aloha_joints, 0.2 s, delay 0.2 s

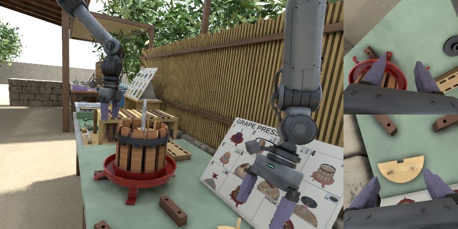R joints 25 64 -97 61 -33 19 135, 137 -541 112, -24 25 -94, 72 69 0, 92. L joints 71 11 -127 88 -49 -17 77, 354 65 212, 0 0 -100, 100 -1 0, 60. Torso joints 704. Base. Camera -335 -479 396, 92 35 -18, 37 -93 9
[1.244, 0.192, -2.210, 1.544, -0.858, -0.303, 1.337, 0.64, 0.444, 1.125, -1.696, 1.069, -0.578, 0.333, 2.356, 0.98, 0.704, 0.000, 0.000, 0.000]

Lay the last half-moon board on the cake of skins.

[1.243, 0.191, -2.210, 1.541, -0.857, -0.302, 1.336, 0.64, 0.406, 0.964, -1.758, 0.851, -0.492, 0.407, 2.378, 0.98, 0.705, 0.000, 0.000, 0.000]
